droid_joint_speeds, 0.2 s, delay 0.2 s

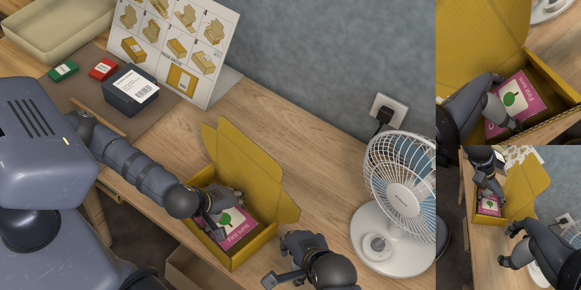R joints 37 83 -53 131 79 -45 -4, 390 -251 144, 0 0 -100, 64 77 0, 50, tips 15 14 124, 23 80 125, 7 79 125, -10 40 66, -21 39 59. L joints 50 18 -88 111 13 -88 82, 430 -34 27, 2 0 -100, -99 15 -2, 96, tips 15 12 123, 21 -109 122, 4 -109 124, -12 -109 121, -28 -102 104. Torso joints 681. Base. Camera -30 -393 1116, 46 38 -80, 64 -77 1

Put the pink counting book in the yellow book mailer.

[0.00, -0.02, 0.00, -0.02, 0.01, -0.01, -0.01, 0.47, 0.000, 0.000, 0.000, 0.000, 0.000, 0.000, 0.000, 0.000, 0.000, 0.000, 0.000, 0.000, 0.000, 0.000, 0.000, -0.06, 0.00, -0.03, -0.11, -0.06, 0.12, 0.00, 0.06, 0.000, 0.000, 0.000, 0.000, 0.000, 0.000, 0.000, 0.000, 0.000, 0.000, 0.000, 0.000, 0.000, 0.000, 0.000, 0.000, 0.000, 0.000, 0.00]
